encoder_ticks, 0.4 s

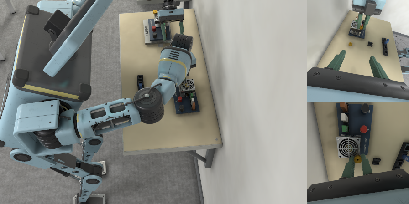R joints 123 -4 -93 64 -85 90 140, 542 71 74, 0 0 -100, -95 -30 0, 20. L joints 111 65 -83 90 -42 68 -73, 533 273 119, 4 -81 -58, -100 -5 0, 68. Torso joints 386. Base. Camera 386 -881 1272, 2 57 -82, 100 -8 -3
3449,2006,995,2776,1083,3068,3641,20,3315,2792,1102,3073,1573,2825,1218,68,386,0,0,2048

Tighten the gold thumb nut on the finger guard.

3451,2006,993,2776,1086,3067,3760,0,3315,2792,1102,3073,1573,2825,1218,68,386,0,0,2048
